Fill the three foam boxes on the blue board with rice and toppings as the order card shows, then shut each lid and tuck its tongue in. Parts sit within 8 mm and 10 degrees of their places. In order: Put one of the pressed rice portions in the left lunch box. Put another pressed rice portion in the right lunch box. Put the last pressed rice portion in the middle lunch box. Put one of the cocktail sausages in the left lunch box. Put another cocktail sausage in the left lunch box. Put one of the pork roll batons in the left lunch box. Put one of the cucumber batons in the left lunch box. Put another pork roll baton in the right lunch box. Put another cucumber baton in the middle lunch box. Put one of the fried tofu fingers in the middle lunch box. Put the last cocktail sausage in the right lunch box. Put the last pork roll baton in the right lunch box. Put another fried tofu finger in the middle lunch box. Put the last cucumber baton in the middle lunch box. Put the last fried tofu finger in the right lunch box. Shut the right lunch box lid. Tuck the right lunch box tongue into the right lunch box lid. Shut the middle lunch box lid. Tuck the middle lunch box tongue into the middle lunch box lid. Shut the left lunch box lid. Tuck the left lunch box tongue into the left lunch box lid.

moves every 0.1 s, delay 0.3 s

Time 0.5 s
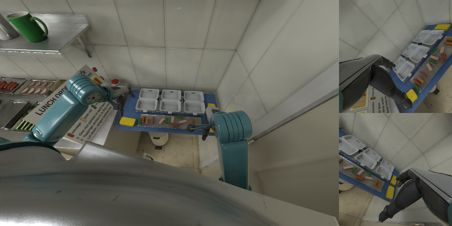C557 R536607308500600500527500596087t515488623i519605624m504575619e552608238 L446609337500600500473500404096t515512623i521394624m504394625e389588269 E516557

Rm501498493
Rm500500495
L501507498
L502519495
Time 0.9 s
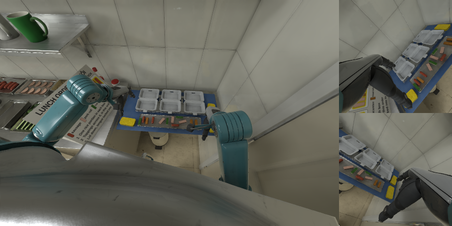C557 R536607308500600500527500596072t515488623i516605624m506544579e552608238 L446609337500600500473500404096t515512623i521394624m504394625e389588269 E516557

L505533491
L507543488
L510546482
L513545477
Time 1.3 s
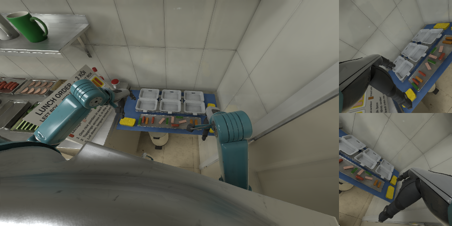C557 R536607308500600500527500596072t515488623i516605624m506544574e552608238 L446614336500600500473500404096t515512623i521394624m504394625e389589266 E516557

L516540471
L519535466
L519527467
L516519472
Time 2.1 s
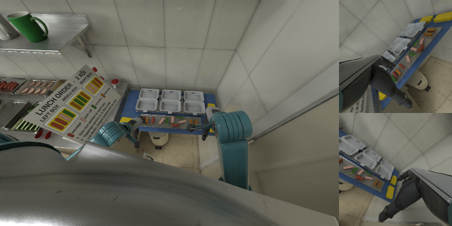C557 R536607309500600500527500596072t515488623i516605624m506544574e552608238 L458642316500600500473500404096t515512623i521394624m504394625e399597242 E516557

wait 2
Re511499504
Re521498509
Re520498509
hold
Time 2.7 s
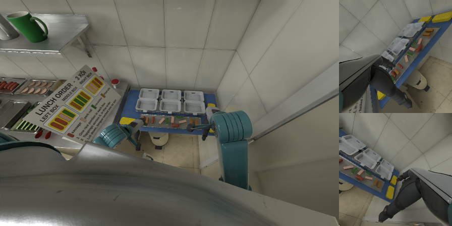C557 R536607309500600500527500596072t515488623i516605624m506544574e552608238 L459643315500600500473500404096t515512623i521394624m504394625e400597240 E516557

hold
hold
B500501503
B502504511
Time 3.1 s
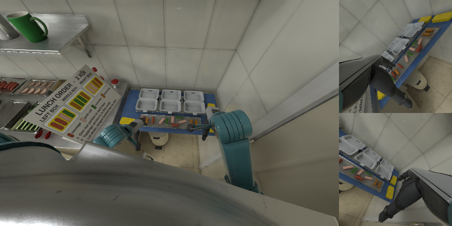C557 R536607308500600500527500596072t515488623i516605624m506544574e558608240 L459643315500600500473500404096t515512623i521394624m504394625e399597240 E516557

B504508522
B506513534
B507517544
B508521553
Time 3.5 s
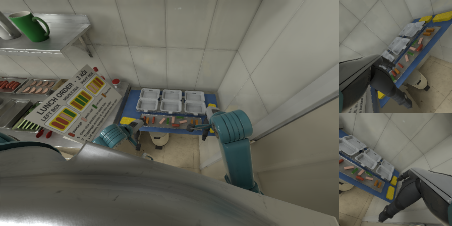C557 R536607309500600500527500596072t515488623i516605624m506544574e558608241 L458643315500600500473500404096t515512623i521394624m504394625e399597240 E516557

B509523561
B510526568
B510528573
B511529576
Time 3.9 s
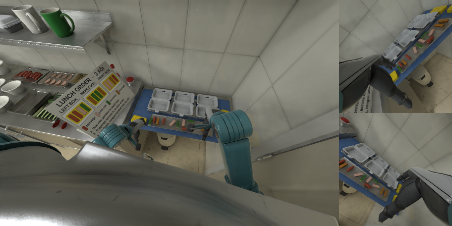C557 R536607308500600500527500596072t515488623i516605624m506544574e558608240 L458643315500600500473500404096t515512623i521394624m504394625e399597240 E516557

B511529578
B511530578
B511530576
B510528573
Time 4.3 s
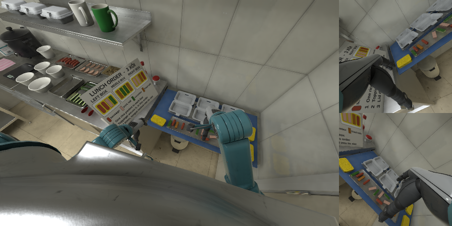C557 R536607308500600500527500596072t515488623i516605624m506544574e558608240 L459643315500600500473500404096t515512623i521394624m504394625e400597240 E516557

B509526569
B509523562
B508520554
B507517546
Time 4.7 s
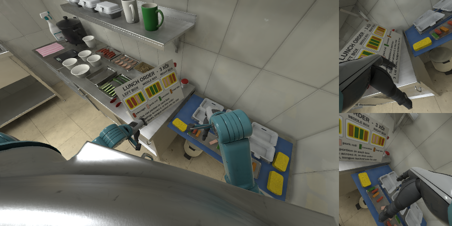C557 R536607308500600500527500596072t515488623i516605624m506544574e558608240 L459643315500600500473500404096t515512623i521394624m504394625e400597240 E516557

B506514536
B504509525
B502505513
hold
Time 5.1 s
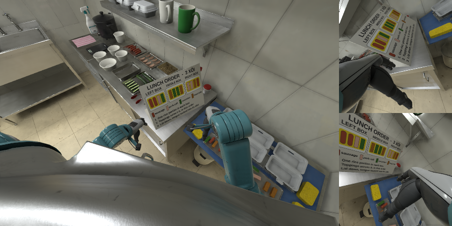C557 R536607308500600500527500596072t515488623i516605624m506544574e558608240 L459643315500600500473500404096t515512623i521394624m504394625e400597240 E516557

hold
hold
hold
hold
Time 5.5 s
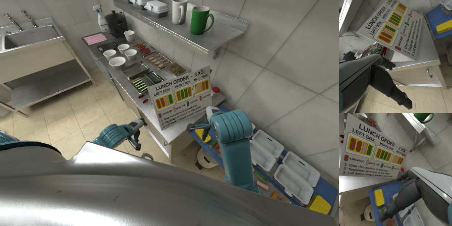C557 R536607308500600500527500596072t515488623i516605624m506544574e558608241 L459643315500600500473500404096t515512623i521394624m504394625e400597240 E516557

E494499
E475497
E444494
E411490
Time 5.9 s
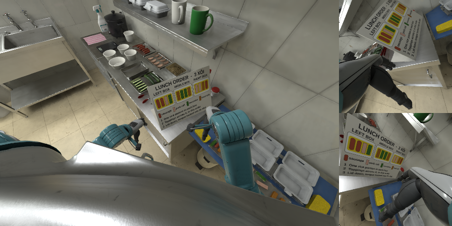C557 R536607308500600500527500596072t515488623i516605624m506544574e558608240 L459643315500600500473500404096t515512623i521394624m504394625e400597240 E516557

E382487
E363484
E356484
E363484
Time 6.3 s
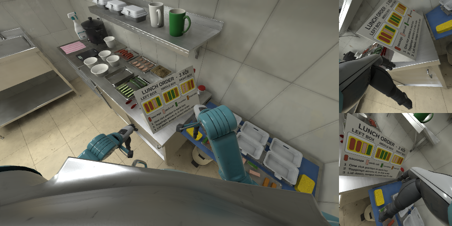C556 R521607314500600500508500600072t515488623i516605624m506544574e556608252 L444643305500600500492500400096t515512623i521394624m504394625e401597221 E505555

E382486
E411490
E447494
hold
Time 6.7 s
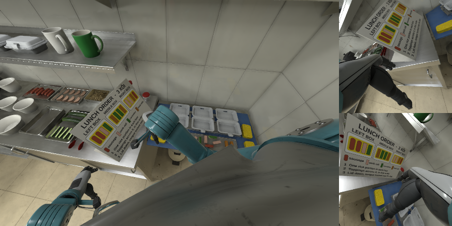C552 R472608312500600500450500587072t515488623i516605624m506544574e536609281 L413644262500600500550500413096t515512623i521394624m504394625e425598167 E470552

hold
hold
hold
hold
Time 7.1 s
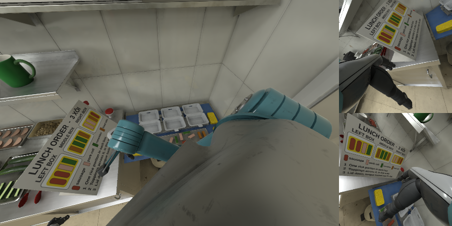C550 R450609301500600500426500568072t515488623i516605624m506544574e521610289 L409645235500600500573500432096t515512623i521394624m504394625e449599148 E453549

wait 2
R500504500e500504500 L500504500e503505501
R500511500e500511500 L500511500e507512503
R500518500e500518500 L500518500e509520503
R500524500e501522500 L500524500e509523504
R500527500e503524500 L500527500e508524503
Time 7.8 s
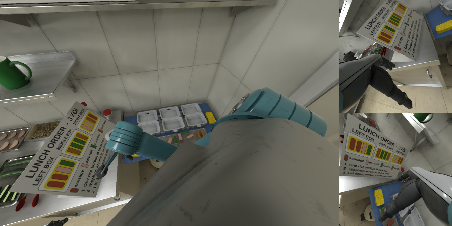C550 R449609300500600500426500567072t515488623i516605624m506544574e520610290 L409645234500600500574500433096t515512623i521394624m504394625e450599148 E452549

R500526500e502523500 L500526500e507524503
R500523500e500523500 L500523500e505523502
R500523500e500523500 L500523500e505523502
R500522500e499523501 L500522500e504523502
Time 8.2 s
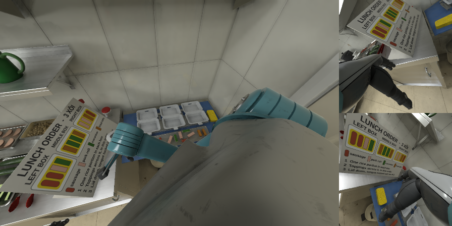C550 R450610300500600500426500567072t515488623i516605624m506544574e522610289 L410646233500600500574500433096t515512623i521394624m504394625e454600149 E452549

R500522500e498523501 L500522500e504523502
R500522500e498523501 L500522500e505523503
R500523500e499523500 L500523500e506523503
R500521500e498523501 L500521500e505522503
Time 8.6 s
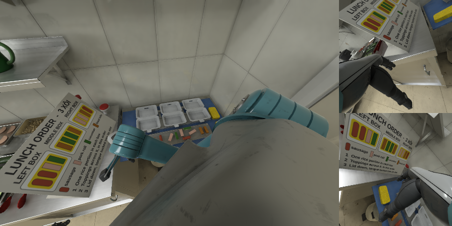C550 R451611299500600500426500567072t515488623i516605624m506544574e523610288 L410647232500600500574500433096t515512623i521394624m504394625e457600149 E452549

R500517500e495522501 L500517500e504522503
R500510500e493516502 L500510500e505517503
R500503500 Le504508502
hold
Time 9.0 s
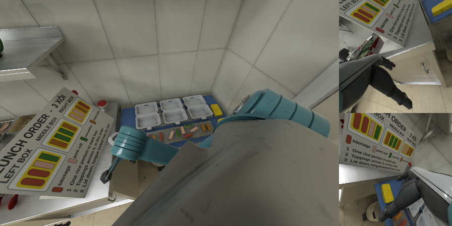C550 R452610298500600500426500567072t515488623i516605624m506544574e524611288 L412647231500600500574500433096t515512623i521394624m504394625e460600149 E452549

hold
hold
hold
R498509508499506502500t500502501i500493502
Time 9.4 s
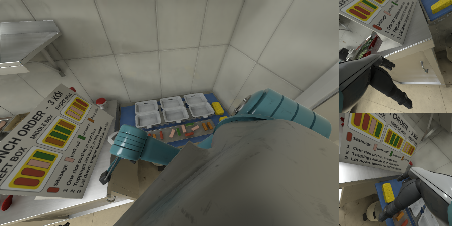C550 R453608297500600500426500567072t515488623i516605624m506544574e522610287 L412645231500600500574500433096t515512623i521394624m504394625e462600149 E452549

R495518517498514505500t500507501i500487501
R492529528496523507500t500512501i500485501
R489536536495529510500t500513501
R487541540494533511500t500511501e510502498
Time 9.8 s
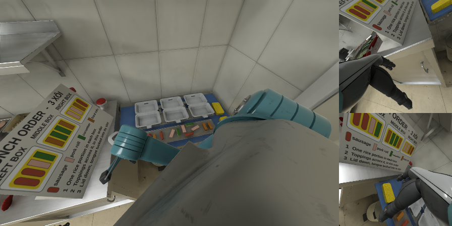C550 R452610298499600500428500569071t515488623i516604624m506544574e523611287 L412645231500600500574500433096t515512623i521394624m504394625e462600149 E452549

R488542540495533511500e507499516
R490540533496527510500t500502498e506498524
R493537523498519507500t500497500i500495501e506498522
R497532511499510504500t500499499i500499500e507498518
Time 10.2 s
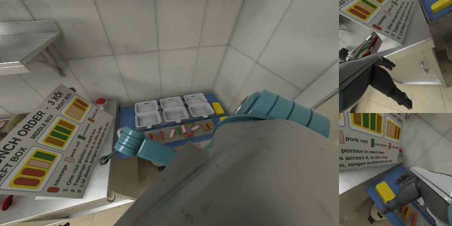C550 R447623311486599495459499591049t515502626i516590625m506544574e528612284 L412645231500600500574500433096t515512623i521394624m504394625e462600149 E452549

R499525504500504502500t500501500e507497516
R500515501e505497513
Re502498510
hold
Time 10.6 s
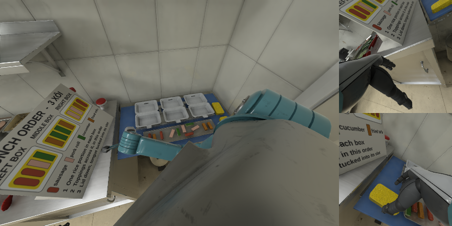C550 R444639322475597497487500599048t515502625i516587626m506544574e530611293 L412645231500600500574500433096t515512623i521394624m504394625e462600149 E452549

hold
hold
R499501500
R498503499e499498505
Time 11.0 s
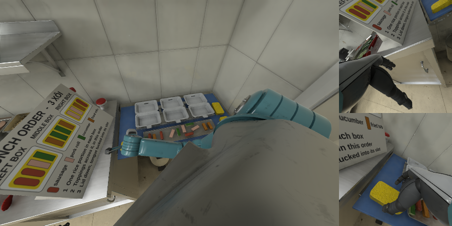C550 R444642322474597497488500599047t515504625i516588625m506544574e532610297 L412645231500600500574500433096t515512623i521394624m504394625e462600149 E452549

R498505499e500497509
R499506500e501498509
R500506500e501499506
R500505500
R500505500
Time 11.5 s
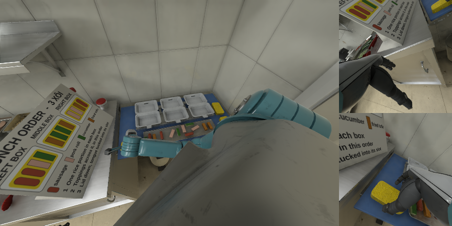C550 R443644322474597497488500599047t515505625i516588625m506544574e532609299 L412645231500600500574500433096t515512623i521394624m504394625e462600149 E452549

R500505500
R500506500t500503500i500494500
R500505500
R500504500t500503500i500494500
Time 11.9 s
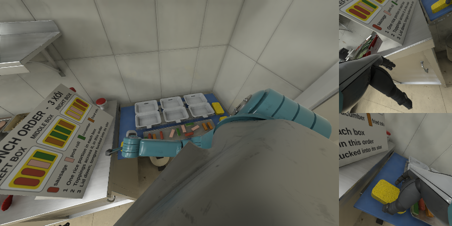C550 R443646322474597497488500599047t515505625i516588625m506544574e532609300 L412645231500600500574500433096t515512623i521394624m504394625e462600149 E452549

Rt500503500i500495500
Rt500503500i500495500
Rt500503500i500495500
Rt500503500i500501500
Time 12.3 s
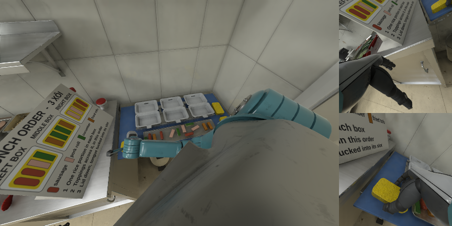C550 R443648322474597497488500599041t515507625i516583625m506544574e532609300 L412645231500600500574500433096t515512623i521394624m504394625e462600149 E452549

Rt500500499i500498500
Rt500504500i500494500m500500498
Rt500506500i500491500m500500497
Ri500492499m500500497
R500498500t500509500i500491499m500500497
R500488500i501491499m500500497
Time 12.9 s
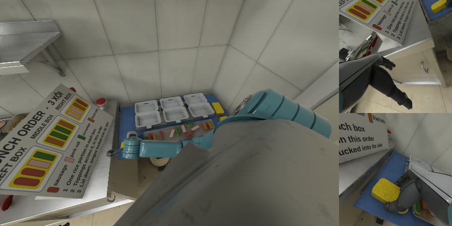C550 R443648322474597497488500599037t515509624i515579625m506544573e532609299 L412645231500600500574500433096t515512623i521394624m504394625e462600149 E452549

R501474501m500500497
R502463504m500500497
R505461511499499500500t501508499m500500497
R512472528499498500500e508492523
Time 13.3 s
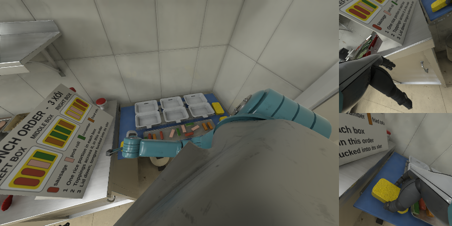C550 R443645322474597497488500599034t515511625i515577625m506544569e532609300 L412645231500600500574500433096t515512623i521394624m504394625e462600149 E452549

R519486545500497500500m500500497e520489530
R524495556500496500500e528487531
R525499558500496500500e529486529
R526500559500496500500t500509500i500491499m500501498e529484527
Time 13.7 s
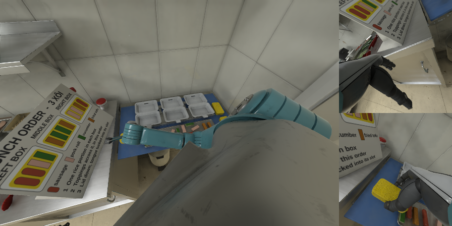C550 R447632330474597496486501599033t515512624i516576625m506544566e532608305 L412645231500600500574500433096t515512623i521394624m504394625e462600149 E452549

R525501557500497500500e526482525
R521506548500497501500
R516512536
R509520519501499500500
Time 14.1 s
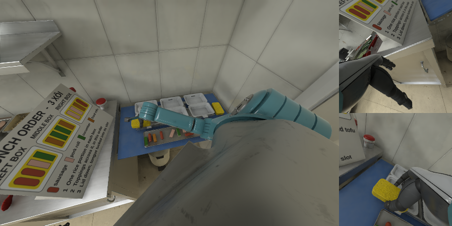C550 R457631354475597494480501598032t515513624i515575625m506544564e544602317 L412645231500600500574500433096t515512623i521394624m504394625e462600149 E452549

R503523507
R500522500
R500517499500500500500
R500515499
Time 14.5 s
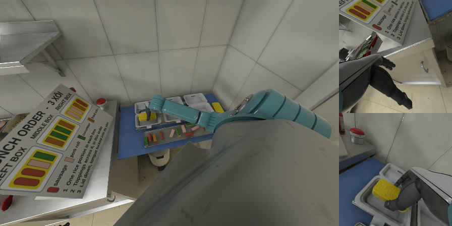C550 R463638366475597494478501597031t515514625i515574625m506545563e550597322 L412645231500600500574500433096t515512623i521394624m504394625e462600149 E452549

R500513500
R500508500
hold
hold
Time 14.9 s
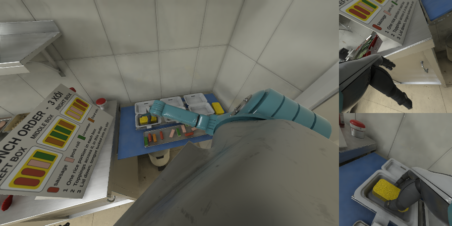C550 R463645366475597493478501597030t515514625i515574625m506545563e550599319 L412645231500600500574500433096t515512623i521394624m504394625e462600149 E452549

R500499500t500504499i500496499
R500496500t500499500i500499500
R500489500i500501500
R500480500t500498500i500502500
R501472500t500498500i500502500
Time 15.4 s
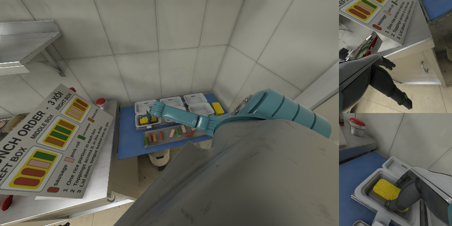C550 R463646366475597494478501597030t515514625i515574625m506545563e549599319 L412645231500600500574500433096t515512623i521394624m504394625e462600149 E452549

R506470500500502500500i500505500m500499503
R525476498500509500500t500494500i500509500m500499507e519494502
R546486497500516500500t500492500i500512500m500498507
R562495495500520500500t500494500m500499507
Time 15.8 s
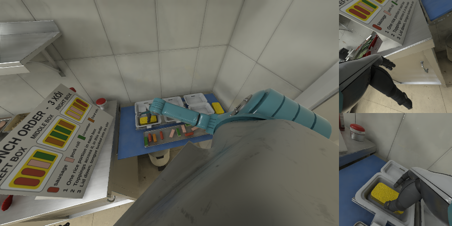C550 R463639366474597494478500597034t515512625i515576625m506545563e550598321 L412645231500600500574500433096t515512623i521394624m504394625e462600149 E452549

R569500494499523499500m500500505
R573502495499525499500
R573502495500526499500m500501502
R574502495500525499500t500501500e542487469
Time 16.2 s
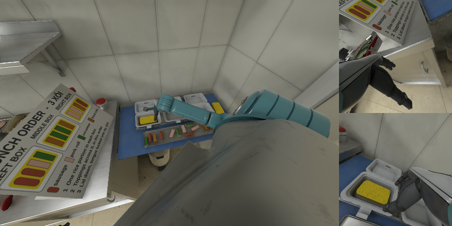C550 R479632365473596499497500600045t515505625i515587626m506543570e562596318 L412645231500600500574500433096t515512623i521394624m504394625e462600149 E452549

R574503494500525499500e538486467
R574503495500525499500e533487464
R574503495500526499500e527488461
R574502495500526499500e522489460
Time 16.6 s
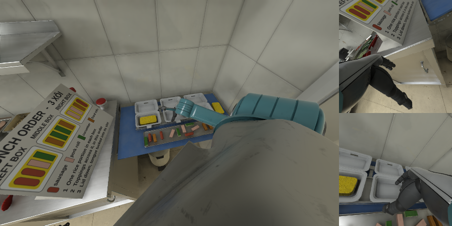C550 R509632363475596508531501595047t515504625i515588625m506544574e581592306 L412645231500600500574500433096t515512623i521394624m504394625e462600149 E452549

R574502494500526499500e517489461
R574502494500526499500e513490464
R574502495500526499500e509491467
R573503495500525499500e506493471
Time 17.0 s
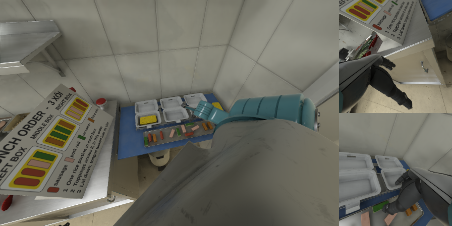C550 R539633362479596516563501578046t515505625i515589625m506544574e593587291 L412645231500600500574500433096t515512623i521394624m504394625e462600149 E452549

R571504494500525499500e504494477
R565507495500523499500
R554512496500519499500
R533520497500511499500
